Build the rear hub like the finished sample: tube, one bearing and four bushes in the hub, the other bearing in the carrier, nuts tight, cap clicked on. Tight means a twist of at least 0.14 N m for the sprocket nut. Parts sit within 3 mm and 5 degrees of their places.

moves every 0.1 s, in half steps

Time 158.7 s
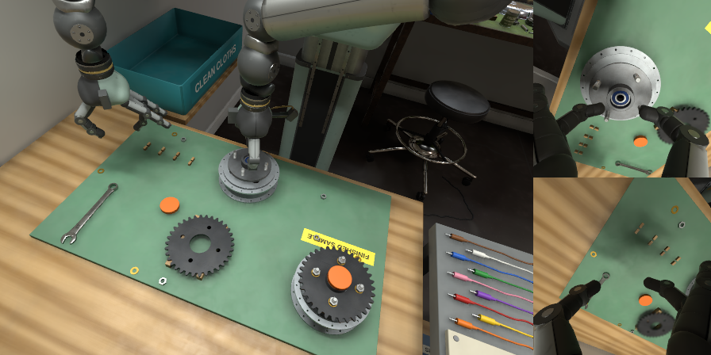C550 R427621381501600500592499538059t500461637i523602629m500538638r477603629e411525448 L502628376499600499510499400048t500533631i523398629m500468633r477398629e562523349

R540522445497470495500 L496488415503520507500e536484483
R551528431497464493500 L495494393503524507500
R555530425495462494500e524502422 L495494389503526510500
R557530426493460495500e529504422 L493494390501526511500
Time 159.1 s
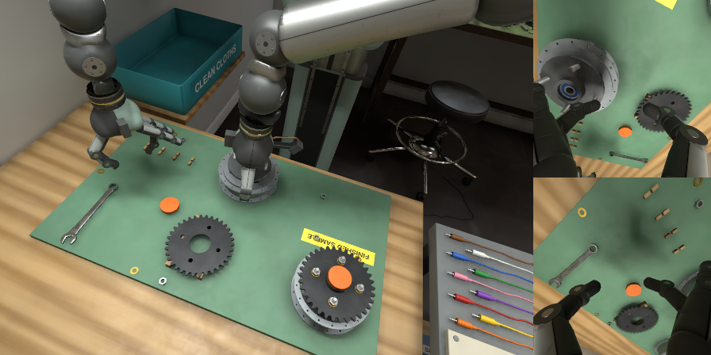C550 R437628365506600498579496562059t500461637i523602629m500538638r477603629e415526433 L500627353493600502492502400059t500539637i523398629m500462638r477398629e570520345

R556528428493460495500e532508424 L495494393501526511500
R555530426492460493500 L494494392501526511500t500500499
R554530427492460493500 L495500393500526509500t500501500
R555530425492460493500 L496520409500522509500
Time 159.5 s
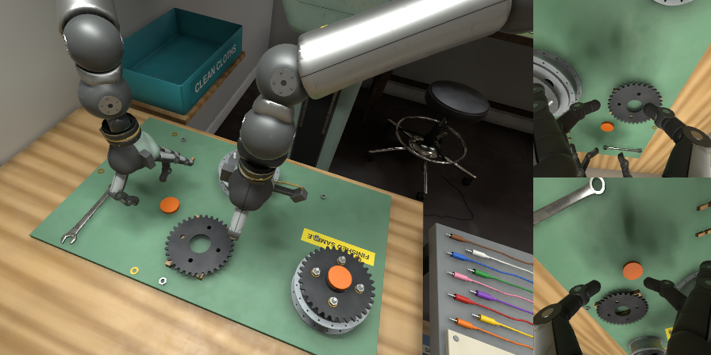C550 R449635349512599496556497583059t500461637i523602629m500538638r477603629e422528417 L498627330487599505473501404060t500539637i523398629m500462638r477398629e574521343

R554530425491462495500 L496538428499518507500
R549528436491466495500 L499556456498512505500
R540524449494472496500 L500560478497506504500
R524522471495484498500 L503554492
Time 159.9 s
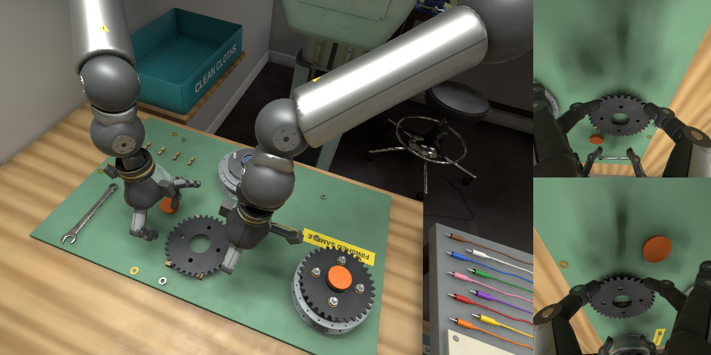C550 R458641335516599495535499594059t500461637i523602629m500538638r477603629e432533404 L497639321484599506466500406060t500539637i523398629m500462638r477398629e571530343

R511520490497494499500 L502540499
R503512501 L502522504
hold
R503498501
hold
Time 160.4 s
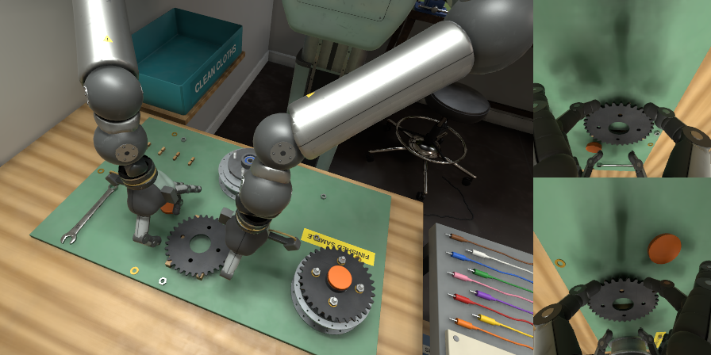C550 R458644335516598494534500594059t500461637i523602629m500538638r477603629e433535403 L497643321484599506466500406060t500539637i523398629m500462638r477398629e570534343

hold
hold
R502510499 L500508504
R501524497 L496518506
R504530498 L495522507
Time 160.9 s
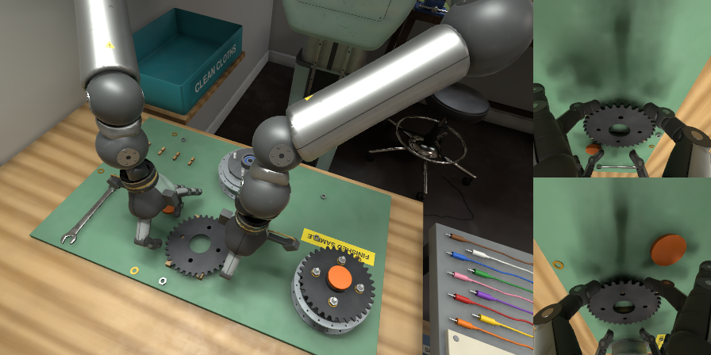C550 R458646334516599494534500594059t500461637i523602629m500538638r477603629e434537402 L497645321484599506466500406060t500539637i523398629m500462638r477398629e569535344

R508528498 L496522506
R512516497 L496522506
R517506498 L495516504
R517500498 L492506506e490526507
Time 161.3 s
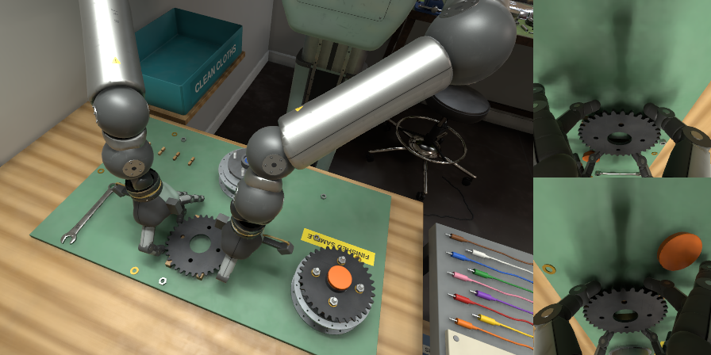C550 R460651333516599494534500594059t500461637i523602629m500538638r477603629e436540400 L495650322484599506466500406060t500539637i523398629m500462638r477398629e567539345

R517500498 L490502507
L491500504
L492498506501502502500
L493498508
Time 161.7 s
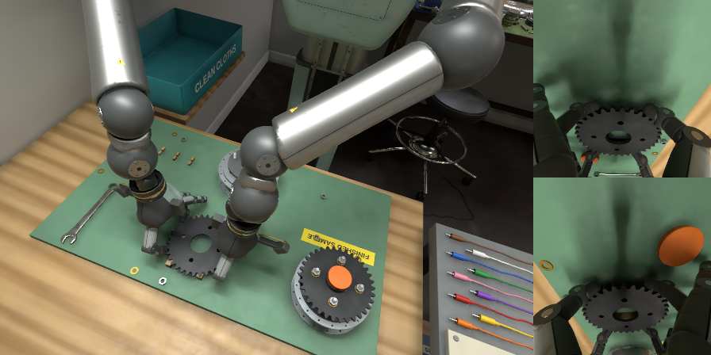C550 R461651333516599494535500594060t500460637i523602629m500539638r477603629e436540400 L493650322484599506466500406060t500539637i523398629m500462638r477398629e566542346

hold
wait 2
R509494500 L496492506
R509486500m500498500 L496484506
R508470498 L495470504m500501500
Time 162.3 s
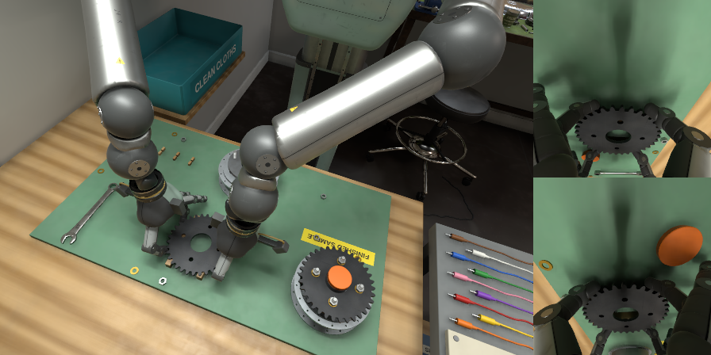C550 R461650333516599494535500594062t500460637i523602629m500539639r477603629e436539400 L493650323484599506466500406062t500541637i523398629m500461639r477398629e566541345

R508456498 L498456505
R507444501m500497500e498468501 L498444505m500502500
R505436502e499464503 L501438506500500500500t500498499m500503500
R505436506m500497500e496462506 L504436509
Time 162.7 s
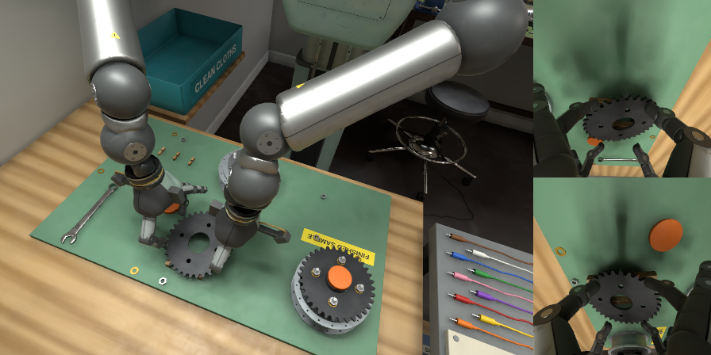C550 R462640333516598494534500594060t500460637i523602629m500538639r477603629e435533401 L492639323483598506466500406061t500540637i523398629m500462639r477398629e568534344

R511442517m500499500 L512442516m500501500
R517452534500502500500m500501500 L520454532
R525464552 L526464549500502500500m500499500
R531478563500502500500 L532478560
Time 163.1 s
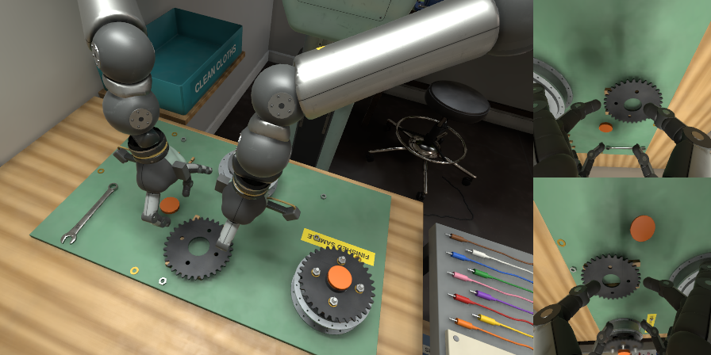C550 R465630340516598494535500594059t500460637i523602629m500537639r477603629e430526407 L496629330483598506465499406059t500539636i523398629m500463639r477398629e574526342

R535488567 L534490566502502499500
R536494569500502500500 L535496567502502499500
R535494567 L534496566
R535494567502502499500e486492522 L534494566502502499500
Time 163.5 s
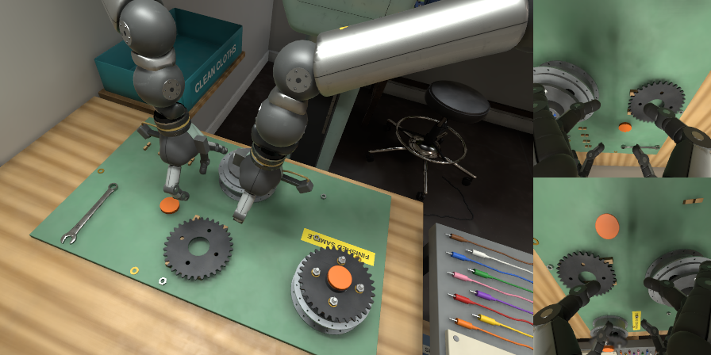C550 R472628354516598493536501593060t500460637i523602629m500538639r477603629e424526415 L503627343484599506464499407060t500539636i523398629m500462639r477398629e582524340

R536494569502502499500e486494522 L535494567
R535494567500502500500 L536494565500502500500
R533494568500502500500 L534496566501504502500e514496497
R536494569 L535496567e513494498
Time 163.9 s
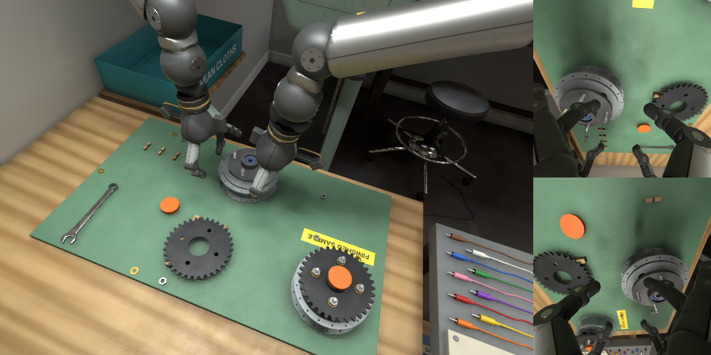C550 R480627368516598493538501593060t500460637i523602629m500538639r477603629e421525421 L510626357484598506462499408060t500539636i523398629m500462639r477398629e587523339

R535496567502502499500 L534496566502502499500
R532498560 L530498557
R526502549500502500500 L525502548500502500500
R517510530 L517510530
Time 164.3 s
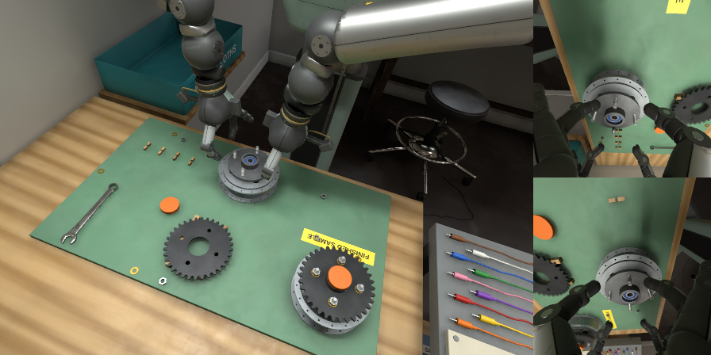C550 R486627381516598492539501592060t500460637i523602629m500538639r477603629e419526423 L516626370484598506461499408060t500539636i523398629m500462639r477398629e588522338

R510516515 L510514515
R504510505 L504510505
hold
hold
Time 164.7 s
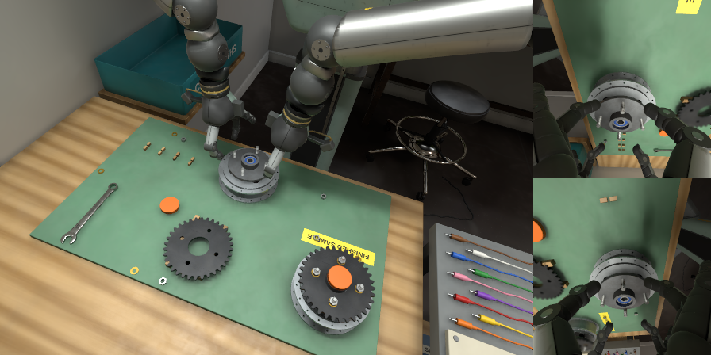C550 R487629383516598493539500592060t500460637i523602629m500538639r477603629e419528423 L517629371484598507460500408060t500539636i523398629m500462639r477398629e588524338

hold
hold
hold
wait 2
R500484500 L502484499
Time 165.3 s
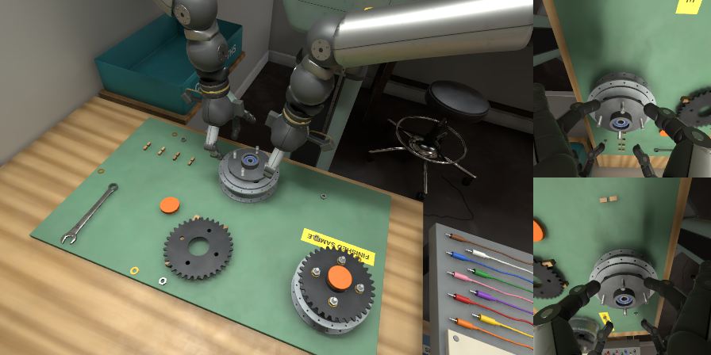C550 R487629383516598493539500592060t500460637i523602629m500538639r477603629e419528423 L517629371484598507460500408060t500539636i523398629m500462639r477398629e588524338

R497472493 L498472492
R482474468501502502500 L488472466
R467488441e506486490 L477482435502502499500
R456506419e509494482 L469498413e495494503
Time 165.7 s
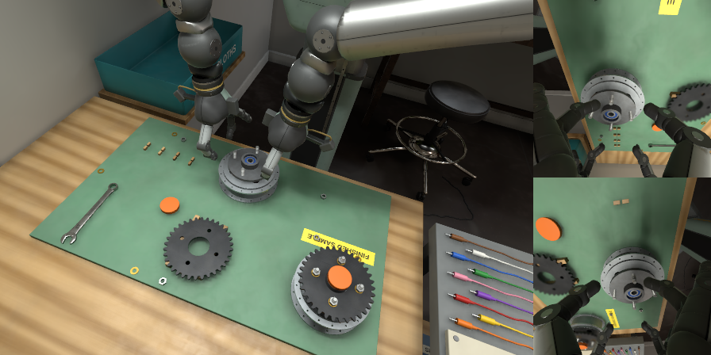C550 R483625376516598493540500592060t500460637i523602629m500538639r477603629e420525423 L514624364484598507460500408060t500539636i523398629m500462639r477398629e589521339

R450520411e512506474 L464512404502500499500
R449526414e516512468 L464518404502500499500
R452526414e518512464 L465520406
R452526414e523514460 L467518405500502500500
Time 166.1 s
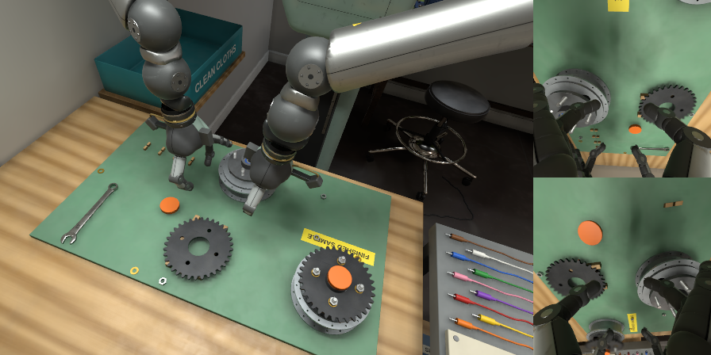C550 R472630357516598494540499592060t500460637i523602629m500538639r477603629e423526417 L506627344485598510460503409060t500539636i523398629m500462639r477398629e584523339

R452526414498502501500e529516455 L467518405500502500500
R454526418 L469522408
R457528425 L469526413500500500500
R469530446 L477538434
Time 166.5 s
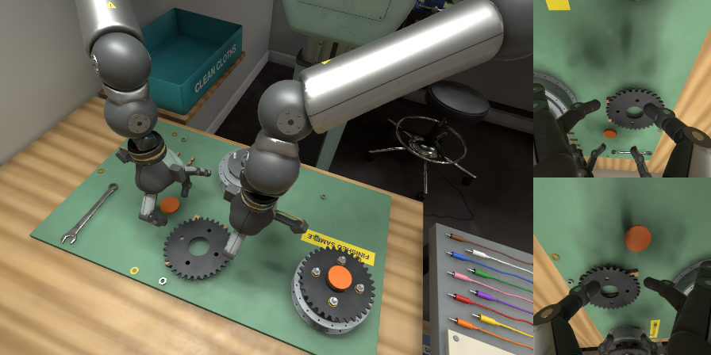C550 R461636339516598493541499591060t500460637i523602629m500538639r477603629e430530407 L498633324486598511459505409060t500539636i523398629m500462639r477398629e572529343

R482534468 L484548459
R494530487 L496544482498500501500
R501526497 L502534495
R503514501 L502518499
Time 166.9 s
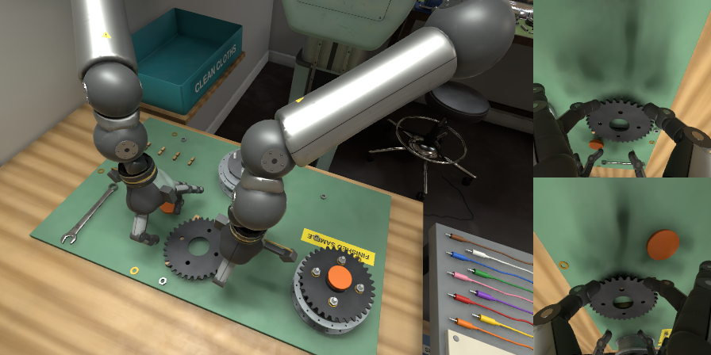C550 R458643335516598493541500591060t500460637i523602629m500538639r477603629e433535403 L496642318486598512459505409060t500539636i523398629m500462639r477398629e566538346

L503506501
R503498501
hold
hold
hold
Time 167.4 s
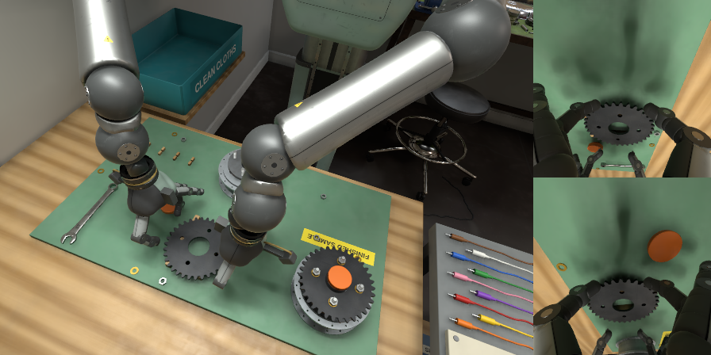C550 R458644335516598493541500591060t500460637i523602629m500538639r477603629e433535403 L496644317486598511459504409060t500539636i523398629m500462639r477398629e565538346

R504510500 L501506506498500501500
R504522498498502501500 L498516510
R505530497 L496524511498500501500
R507526497 L496526506
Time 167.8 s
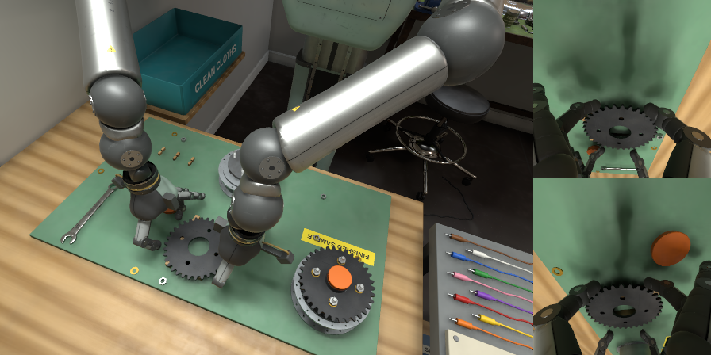C550 R459649334515598492542501591060t500460637i523602629m500538639r477603629e434538402 L495647319486598510459503409060t500539636i523398629m500462639r477398629e565540346

R512516497 L496522506
R516506497 L495516507
R518500496 L493506508
R516500497 L493502508
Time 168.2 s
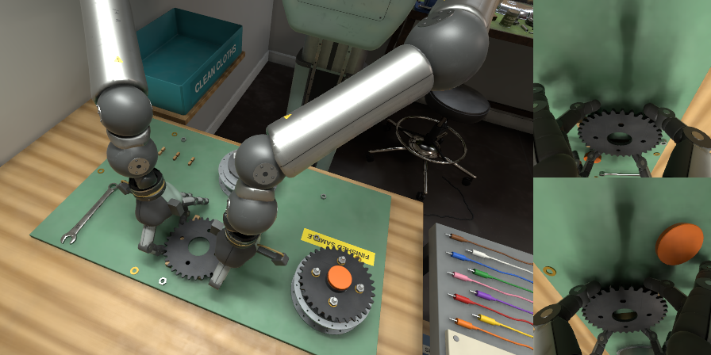C550 R461651333515599492542501591059t500460637i523602629m500538639r477603629e435540401 L493650320485598510459503409059t500539636i523398629m500462639r477398629e563543347

L492502506t500501501
L491502509
L491500509501502502500
Lt500502502
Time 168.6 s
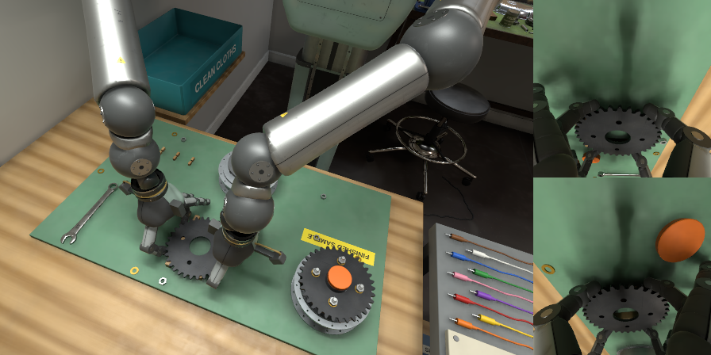C550 R461651333515599492542501591060t500460637i523602629m500538639r477603629e436540400 L492650320485599509459502409061t500539636i523398629m500461639r477398629e562544348

R509500500m500501500
Lt500502502m500502499
Lt500503501m500503499
L495502509
Lt500503501m500504499
R509496500 L495496509
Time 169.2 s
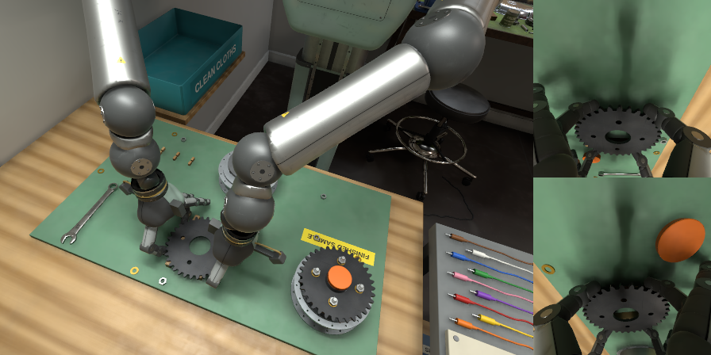C550 R461651333515599492542501591060t500460637i523602629m500538638r477603629e435540400 L492650320485599509459502409061t500539637i523398629m500461639r477398629e562544348

R509490500 L495492507t500503502
R508486498 L496488506
R508482498 L496484506t500502501m500504499
R509480500m500499500 L498480505
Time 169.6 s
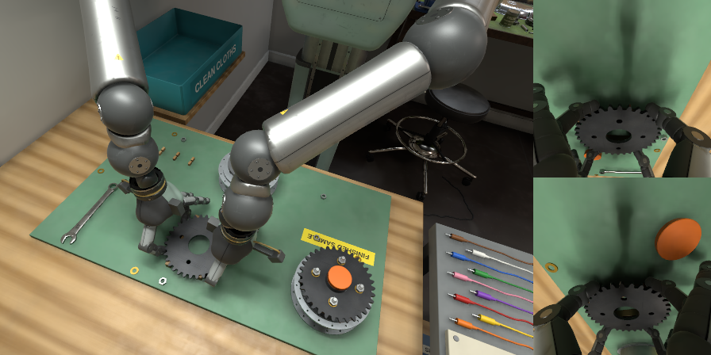C550 R461649332515599492542501591063t500459637i523602629m500540639r477603629e435539401 L492649320485598510458503409064t500543638i523398629m500461638r477398629e562543348

R510482502 L498482505t500499500m500504500
Rm500498500 Lt500498499m500504500
R507492501t500504499m500497500 L499492503t500497499
Lt500497498
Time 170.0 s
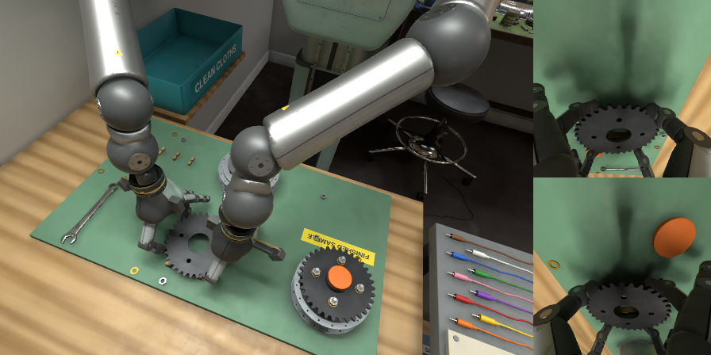C550 R461648333515599492542501591064t500458638i523602629m500539639r477603629e435538401 L492648320485598510458503409064t500542638i523398629m500461639r477398629e562542347

Lt500496498m500505499
Rt500504499m500497500
Lm500506499
Rt500505499 Lt500497499
R509498500m500497499 L499498503
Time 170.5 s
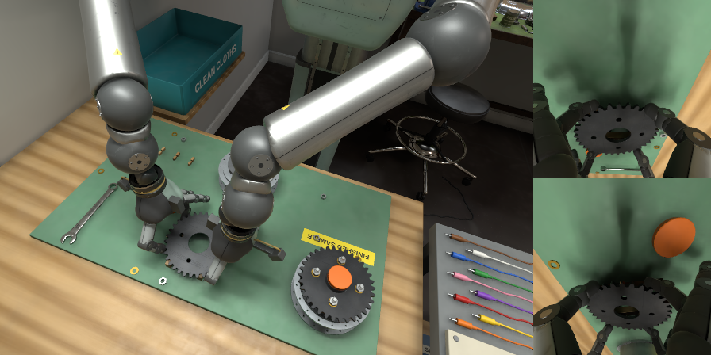C550 R461648333515599492542501591062t500459637i523602629m500539639r477603629e435538401 L492647320485598510458503409062t500540636i523398629m500461639r477398629e562541347

R509504500 L499504503m500507499
R509508500t500505499 L500508504t500498500
R507512501 L500512504
R504508503 L504508503t500498501
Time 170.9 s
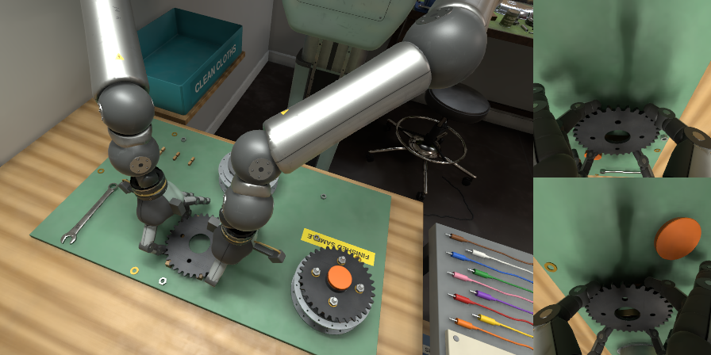C550 R461650333515599492542501591061t500460637i523602629m500539639r477603629e435540401 L492650320485598510458503409059t500539636i523398629m500463639r477398629e562543348

R495504504 L511502499m500504499
R488498508t500501501m500498500 L516498497t500500501m500504495
R485496510t500511498i500497502m500481496r500497503 L522498494m500503493
R485496510t500521493i500494505m500467488r500494505 L522498494m500502493
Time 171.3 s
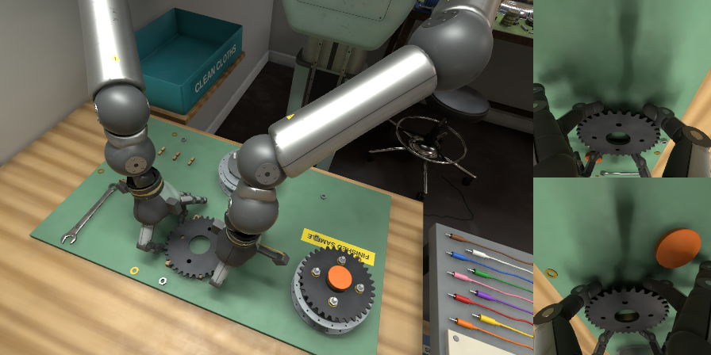C550 R459651334515598492542501591051t500464637i523601630m500533638r477602629e434540402 L494650319485598510458503409053t500539637i523398629m500468634r477398629e564543347

R485496510t500527488i500494505m500462480r500494505 L521498492t500501500m500500499
R490496507t500492499i500503497m500514500r500502498 L515498495t500488495i500503502m500513497r500503502
Rt500487499m500524503 Lt500478489i500506505m500525489r500505505
Rt500489499i500505496m500520503 L504496503t500473485i500506505m500532479r500506505
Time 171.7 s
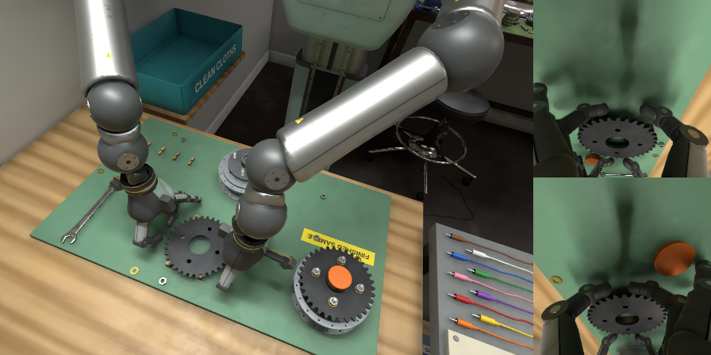C550 R456650335515598492542501591031t500473631i523600631m500522632r477600631e433540403 L497650318485598510458503409032t500529632i523401632m500480628r477400631e566543345

Rt500510498m500493499 Lt500503497i500497498m500490502r500497498
Rt500509499m500492500 Li500495496
Rt500504500m500497500 Lr500493494
Rt500495500m500506500 Lt500507501r500496496
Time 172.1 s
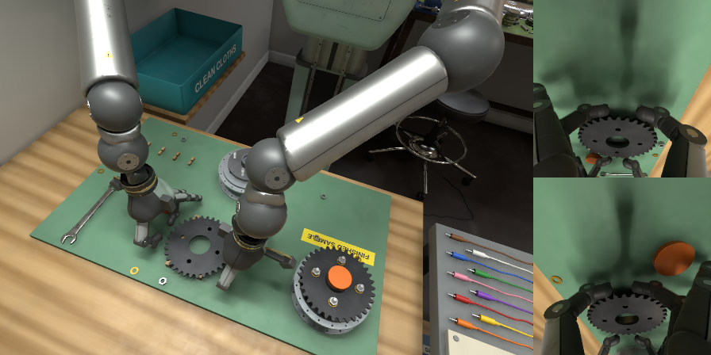C550 R456650335515598492542501591024t500478629i523603629m500520631r477602629e433540403 L497650318485598510458503409038t500529629i523398630m500473630r477399631e566542345

Rt500491500m500509500 Lt500503501r500498498
Rt500492500m500508500
Lt500501500
hold
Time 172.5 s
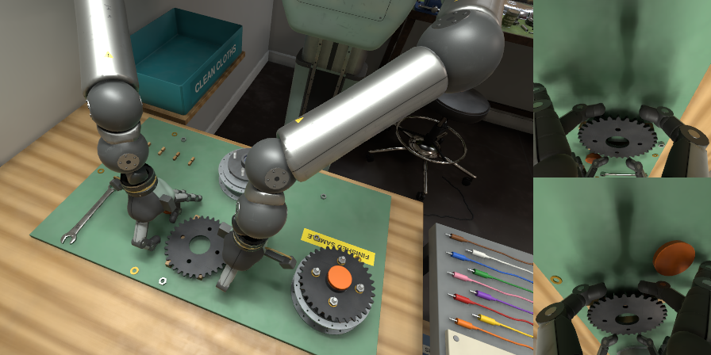C550 R456650335515598492542501591041t500470629i523603629m500529631r477602629e433540403 L497650318485598510458503409044t500532629i523398630m500470630r477397629e566542345

hold
R510500502504500503500 L497500508498500496500
R514504502508498503500 L493504512497500495500
R514508502506498504500 L493508512496500497500
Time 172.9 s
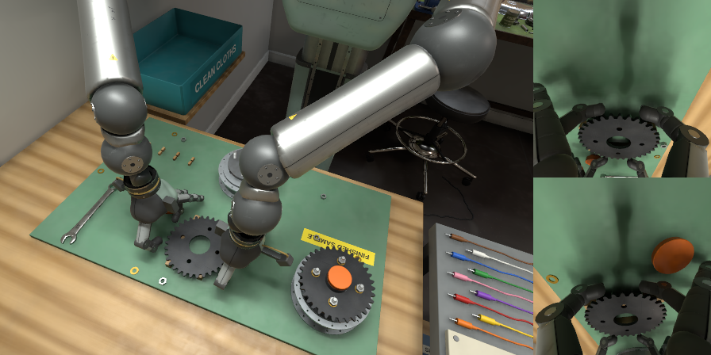C550 R458651335514599495541499591044t500468629i523603629m500530631r477602629e435540401 L496651319487599509458503409044t500532629i523398630m500470630r477397629e564543347

R509510500504500503500 L497510508
R507506501 L500506504499500498500
hold
hold
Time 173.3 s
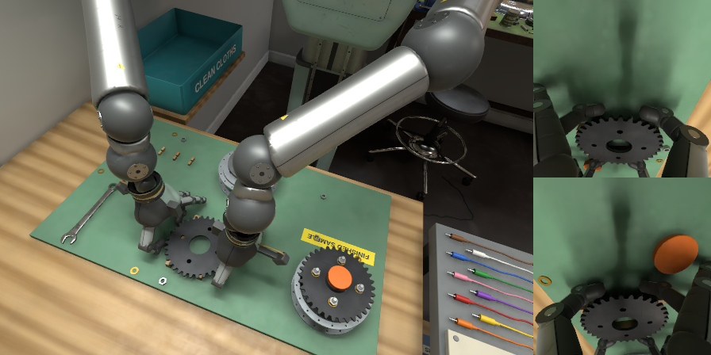C550 R459653335513599496541498591044t500468629i523603629m500530631r477602629e436541400 L495652320488599508458502409044t500532629i523398630m500470630r477397629e562544348

L504500505
hold
L504498503
hold
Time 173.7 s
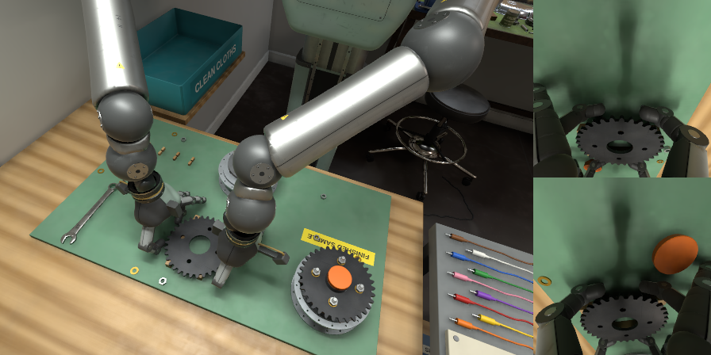C550 R459653335513599496541498591044t500468629i523603629m500530631r477602629e436541400 L495652320488599508458502409044t500532629i523398630m500470630r477397629e562544348

R504500500502500499500 L499500503502500499500
R508500498504500498500 L495500504504500498500
R513498498504500498500 L492500506504500498500e478522519
R514498497 L492498506e481522516
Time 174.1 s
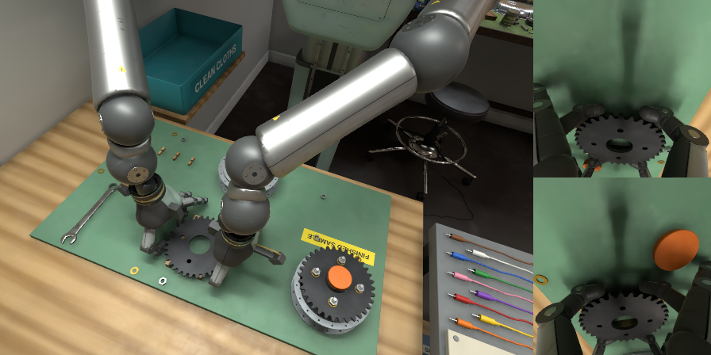C550 R460653334515599498541495591044t500468629i523603629m500530631r477602629e438541398 L493653321490599510459505409044t500532628i523398630m500470630r477397629e559546350

R513498496 L493498508
R513498496 L493498508
L493498508
R511498499 Lt500500501
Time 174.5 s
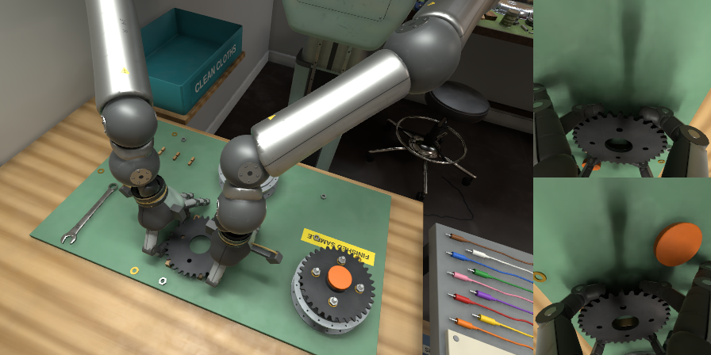C550 R461653334514599498542495591044t500469629i523603629m500530631r477602629e439542398 L492653321490599510459505409045t500532628i523398630m500469631r477397629e558547351

Lm500501500
hold
Rm500499499 Lm500502500
Rt500499500
Lm500502499
R509492500 L499494507m500502499
R511488499 L499488507
R510484497t500500501 L500486504m500502499
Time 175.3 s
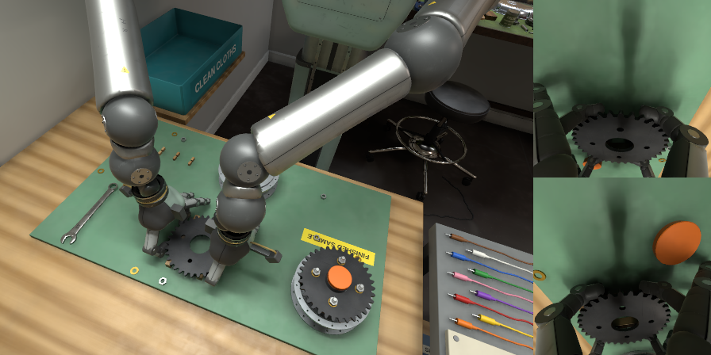C550 R462652334515599499541495591045t500467629i523603629m500530630r477602629e439541398 L492652321490599510458505409045t500532629i523398630m500470631r477397629e558547351

R507482501 L504484503m500502499
R505482502t500501500 L502482504
R504484500 L502484504
R504488500t500502499 L502488504
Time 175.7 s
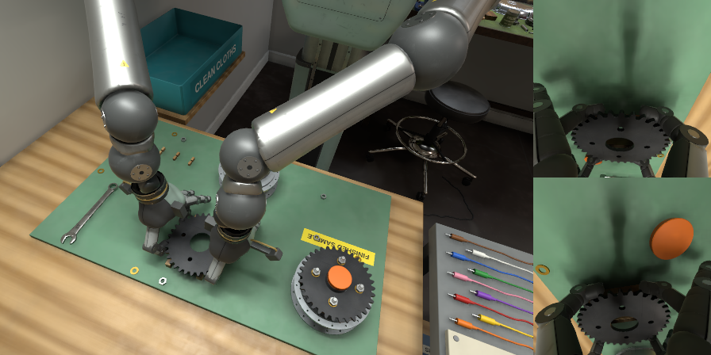C550 R462650334515599499541495591045t500467630i523603629m500530630r477602629e438540398 L492650321490599510458505409045t500532630i523398630m500470630r477397629e559545350

hold
hold
R506494499t500502499 Lt500499499
hold
R508494498
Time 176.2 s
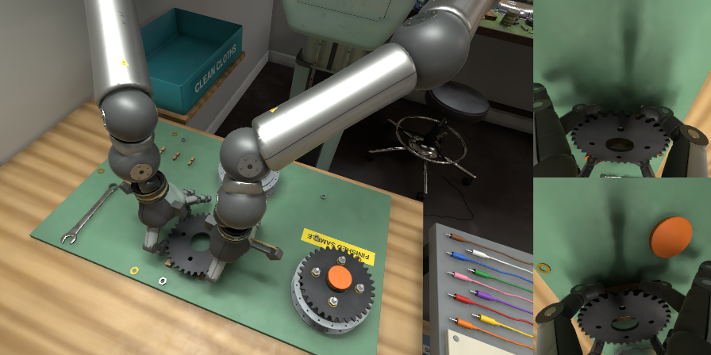C550 R462649333515599499541495591044t500468629i523603629m500530630r477602629e438540398 L492650321490599510459505409044t500532629i523398630m500470630r477397629e559545350

Rt500502499
R511496499
Rt500502499
R508494498
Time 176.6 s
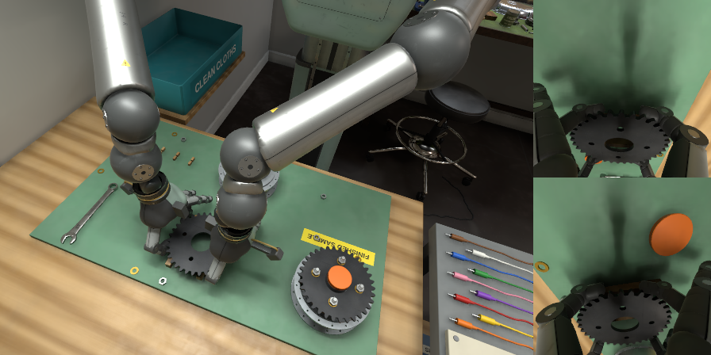C550 R463650333515599499541495591044t500468629i523603629m500530630r477602629e439540397 L492650321490599510459505409044t500532629i523398630m500470630r477397629e559545350

R506494499 Lm500502500
Rm500500501
hold
hold
R506480499499498503500 L500482504500500504500m500502499
